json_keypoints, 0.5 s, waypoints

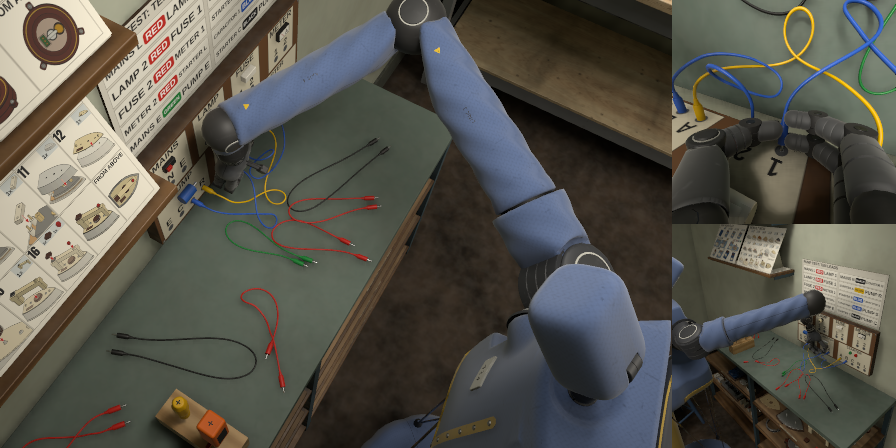R 837 -424 104, 18 -35 -92, 7 94 -34, 2, tips 0 -13 159, 15 9 160, -15 12 160. Base. Camera 354 367 1489, 12 -47 -87, -92 -37 7
{"arm": {"points": [815.4, -381.7, 213.7, 836.5, -433.9, 107.2, 837.9, -413.7, 99.8], "thumb": [0.0, -13.4, 158.9], "index": [15.2, 9.5, 160.3], "middle": [-15.2, 11.8, 160.1]}, "base": [0.0, 0.0, 0.000]}

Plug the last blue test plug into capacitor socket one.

{"arm": {"points": [810.4, -379.4, 215.5, 839.3, -430.7, 110.5, 841.0, -411.5, 103.5], "thumb": [0.0, -6.5, 154.9], "index": [15.2, 4.4, 157.2], "middle": [-15.2, 4.7, 157.1]}}
